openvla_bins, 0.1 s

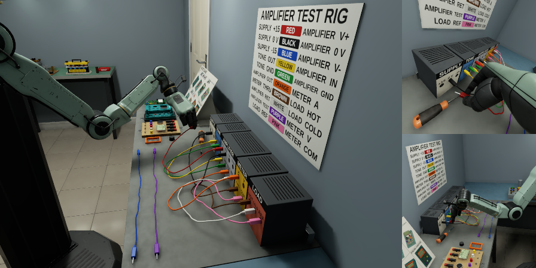R -42 -41 1126, 24 79 56, 52 38 -76, 0, tips 19 45 148, 23 69 150, 8 54 76, -13 52 67. Base. Camera 576, 1 -90 -44

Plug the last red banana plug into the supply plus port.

132 130 133 129 141 133 0 129 128 129 128 128 128 128 128 128 128 128 128 128 128 128
